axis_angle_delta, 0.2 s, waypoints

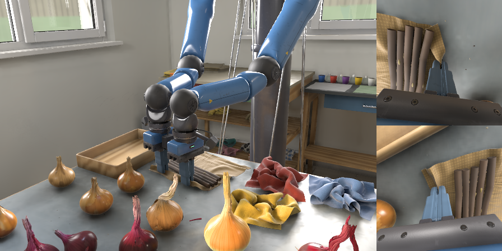R 585 -38 18, 0 0 -100, -98 18 0, 2. L 606 72 18, 0 0 -100, 98 -17 0, 3. Base. Camera 1262 589 452, -75 -58 -31, -60 80 -3

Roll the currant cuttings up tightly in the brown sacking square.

right position: -0.8 0.2 1.2; rotation: 0.06 0.77 0.64 0.3; gripper: 0.3
left position: -0.8 0.2 1.2; rotation: -0.11 -0.94 -0.32 0.2; gripper: 0.3
base: 0.0 -0.1 0.0
